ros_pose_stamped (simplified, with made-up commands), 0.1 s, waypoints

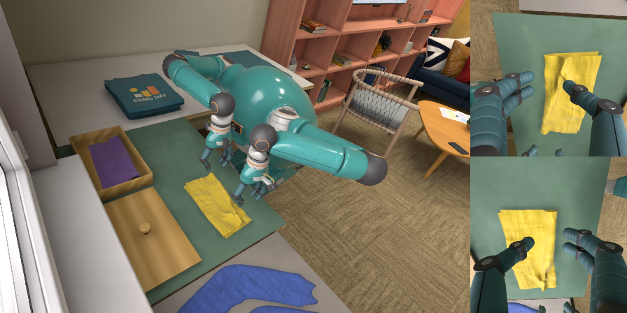R 353 208 86, 0 0 -100, -99 -12 0, 40, tips 0 -29 145, 12 28 147, -12 28 146. L 328 384 87, -1 0 -100, 99 12 -1, 39, tips 0 29 145, 12 -28 147, -12 -28 147. Base. Camera 725 820 724, -46 -62 -64, -86 49 14
right_pose: {position: {x: 0.3534, y: 0.2081, z: 0.0863}, orientation: {x: -0.747, y: 0.664, z: 0.001, w: 0.001}}
right_gripper: {position: 0.0396}
right_thumb: {thumb_x: 0.0000, thumb_y: -0.0290, thumb_z: 0.1453}
right_index: {index_x: 0.0115, index_y: 0.0276, index_z: 0.1467}
right_middle: {middle_x: -0.0115, middle_y: 0.0278, middle_z: 0.1463}
left_pose: {position: {x: 0.3284, y: 0.3845, z: 0.0873}, orientation: {x: -0.664, y: -0.748, z: 0.004, w: 0.003}}
left_gripper: {position: 0.0395}
left_thumb: {thumb_x: 0.0000, thumb_y: 0.0289, thumb_z: 0.1455}
left_index: {index_x: 0.0115, index_y: -0.0277, index_z: 0.1466}
left_middle: {middle_x: -0.0115, middle_y: -0.0277, middle_z: 0.1467}
base: {forward: 0.0000, left: 0.0000, turn_left: 0.000}

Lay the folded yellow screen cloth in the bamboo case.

right_pose: {position: {x: 0.3492, y: 0.2087, z: 0.0699}, orientation: {x: -0.747, y: 0.664, z: 0.002, w: 0.001}}
right_gripper: {position: 0.0387}
right_thumb: {thumb_x: 0.0000, thumb_y: -0.0287, thumb_z: 0.1452}
right_index: {index_x: 0.0115, index_y: 0.0278, index_z: 0.1466}
right_middle: {middle_x: -0.0115, middle_y: 0.0278, middle_z: 0.1462}
left_pose: {position: {x: 0.3305, y: 0.3845, z: 0.0690}, orientation: {x: -0.663, y: -0.748, z: 0.002, w: 0.001}}
left_gripper: {position: 0.0390}
left_thumb: {thumb_x: 0.0000, thumb_y: 0.0290, thumb_z: 0.1455}
left_index: {index_x: 0.0115, index_y: -0.0278, index_z: 0.1465}
left_middle: {middle_x: -0.0115, middle_y: -0.0278, middle_z: 0.1466}
base: {forward: 0.0001, left: -0.0003, turn_left: 0.000}
